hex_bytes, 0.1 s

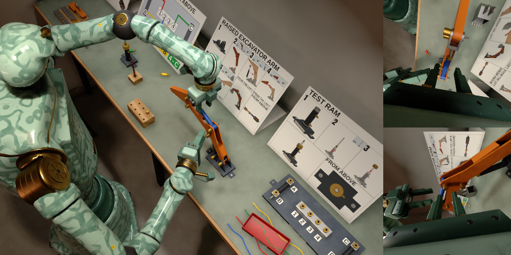R 35 1074 658, 37 6 93, 5 100 -8, 24. L 42 1011 743, 0 100 0, 77 0 63, 36. Base. Camera 1267, 0 84 54, 100 0 0

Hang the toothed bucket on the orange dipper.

7FE7FA7FF800800800C918FD84B7C68A476169A4F8800800800
